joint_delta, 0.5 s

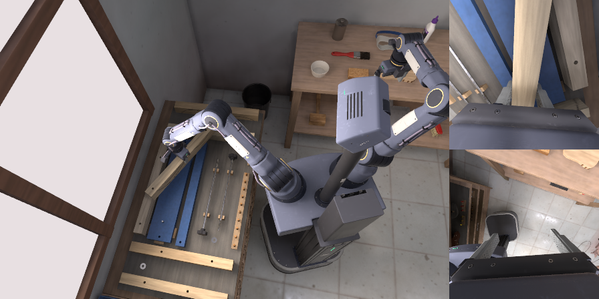R joints 9 -1 -4 98 -20 79 -10, 355 -370 400, 0 0 -100, 0 -100 0, 110. L joints 25 43 -44 83 23 48 60, 348 595 132, 0 -1 -100, 77 64 0, 44. Torso joints 595. Base. Camera -368 391 1517, 46 -1 -89, -20 -98 -9

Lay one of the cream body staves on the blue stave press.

R500500500500500500500500 L613505473456560537568490 B500500500
